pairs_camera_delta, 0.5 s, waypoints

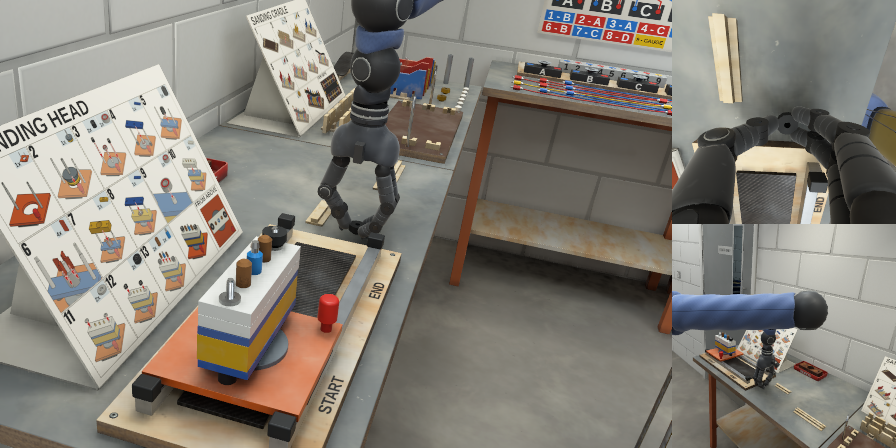R 33 -5 1115, -10 89 44, 96 21 -20, 15, tips 0 -18 176, 15 19 178, -15 19 177. Base. Camera 521, 10 -89 -44

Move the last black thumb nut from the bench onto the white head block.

position x=+13 y=-150 z=-88 rotation rx=+0.2 ry=-0.2 rz=-0.2 grip=-15 thumb thumb_x=+0 thumb_y=+17 thumb_z=-7 index index_x=+0 index_y=-14 index_z=-6 middle middle_x=+0 middle_y=-13 middle_z=-5 | base forward=+0 left=+0 turn_left=+0.0
